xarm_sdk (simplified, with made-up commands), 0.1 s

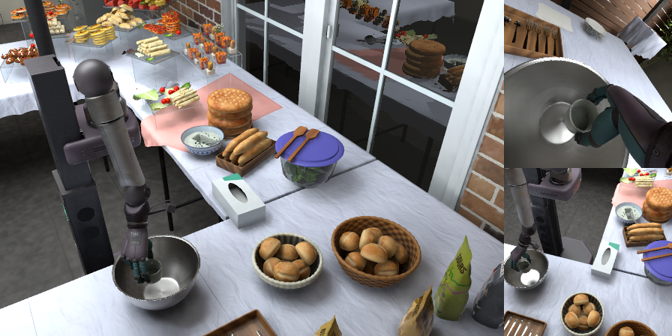R -13 -490 104, 8 -5 -100, -57 -82 0, 57, tips 15 8 124, 24 81 125, 6 79 125, -10 43 56, -22 42 51. Camera -225 -1435 1128, 43 70 -58, 85 -52 0
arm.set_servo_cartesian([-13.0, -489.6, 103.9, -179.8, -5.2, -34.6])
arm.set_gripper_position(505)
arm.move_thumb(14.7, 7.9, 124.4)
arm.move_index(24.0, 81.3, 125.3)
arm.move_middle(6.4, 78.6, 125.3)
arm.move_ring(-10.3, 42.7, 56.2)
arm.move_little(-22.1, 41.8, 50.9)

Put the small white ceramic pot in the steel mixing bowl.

arm.set_servo_cartesian([-12.8, -488.9, 55.2, -180.1, -5.6, -34.6])
arm.set_gripper_position(372)
arm.move_thumb(16.0, 18.8, 123.8)
arm.move_index(23.2, 74.0, 124.6)
arm.move_middle(6.3, 75.9, 124.8)
arm.move_ring(-10.7, 42.2, 56.0)
arm.move_little(-21.7, 41.8, 50.8)
